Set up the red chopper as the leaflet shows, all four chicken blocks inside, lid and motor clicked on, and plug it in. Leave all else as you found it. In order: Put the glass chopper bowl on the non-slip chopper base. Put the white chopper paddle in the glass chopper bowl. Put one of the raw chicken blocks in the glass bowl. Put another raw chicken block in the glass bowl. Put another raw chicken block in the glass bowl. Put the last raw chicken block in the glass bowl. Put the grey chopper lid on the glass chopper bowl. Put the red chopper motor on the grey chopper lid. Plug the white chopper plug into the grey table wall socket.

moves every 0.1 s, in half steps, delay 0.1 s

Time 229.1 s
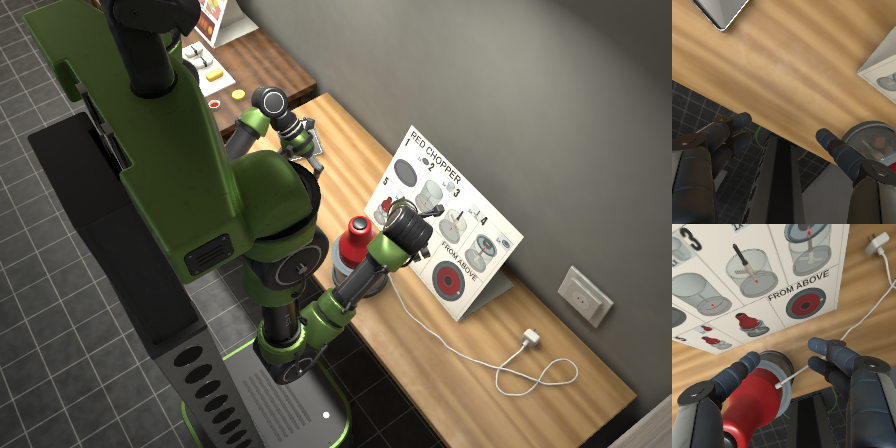C555 R540796440529593524533513407051t500465646i512534647m488534647e463784370 L465810509498600502587503451070t500544645i512457646m488457646e399783454

R611564421519482459500
R610566418520482458500
R607568416518480457500
R605570415519480455500
R604572414519480455500
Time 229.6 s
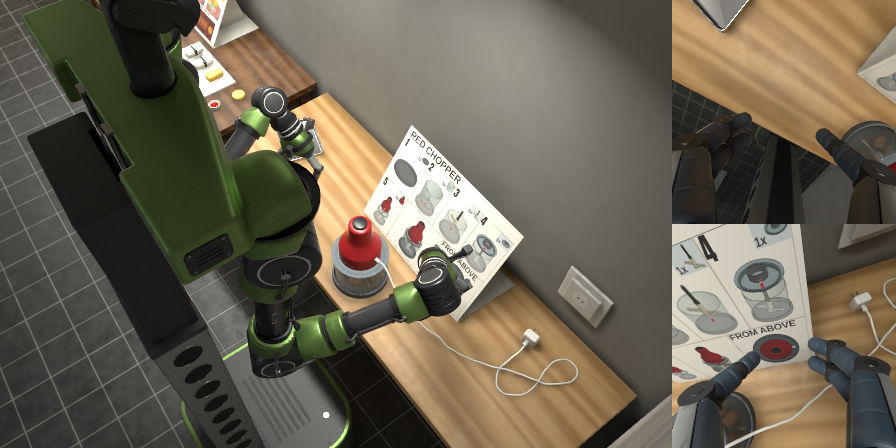C555 R562808425548578540549514414051t500465646i512534647m488534647e460784374 L465810509498600502587503451070t500544645i512457646m488457646e399783454

R604572416518482457500
R604574416516482455500
R608574422515484457500
R611574428513486460500
R613570435511488464500
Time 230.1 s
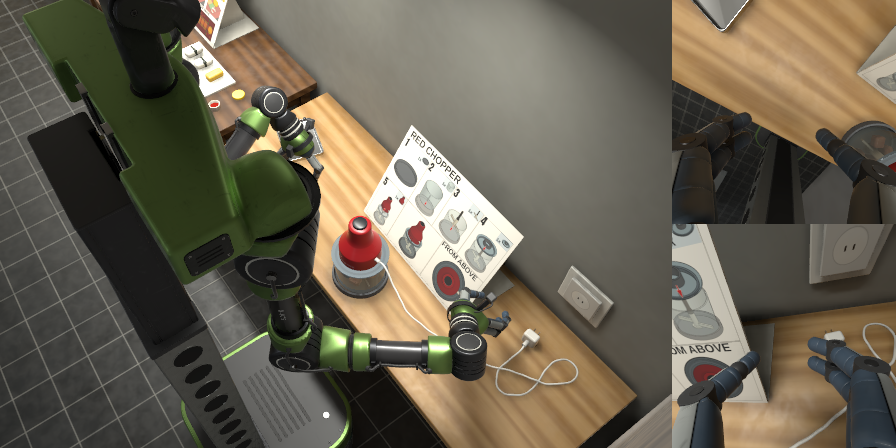C555 R583823410561557555563508423051t500465646i512534647m488534647e475784375 L465810509498600502587503451070t500544645i512457646m488457646e399783454

R611566445508488467500
R596556457507490473500
R575542469504494481500
R546526483
hold
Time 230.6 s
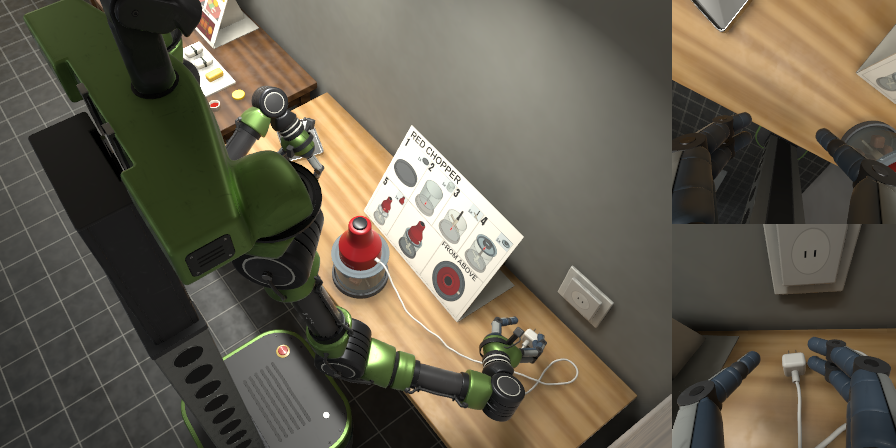C555 R602833402566542562568501427051t500465646i512534647m488534647e496781371 L465810509498600502587503451070t500544645i512457646m488457646e399783454

R507502497
hold
hold
hold
hold
R505508506
